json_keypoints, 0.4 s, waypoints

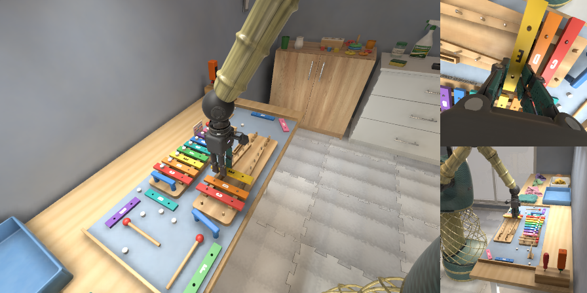R 680 -73 92, -1 0 -100, -13 99 0, 25. Base. Camera 371 293 581, 50 -58 -64, -78 -62 -5
{"arm": {"points": [680.4, -72.7, 211.6, 682.6, -95.6, 91.7, 676.7, -50.7, 91.5]}, "base": [0.0, 0.0, 0.000]}

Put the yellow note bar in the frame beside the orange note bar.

{"arm": {"points": [680.8, -72.5, 202.8, 682.6, -91.0, 82.7, 677.8, -53.8, 82.8]}, "base": [-0.2, 0.0, 0.000]}
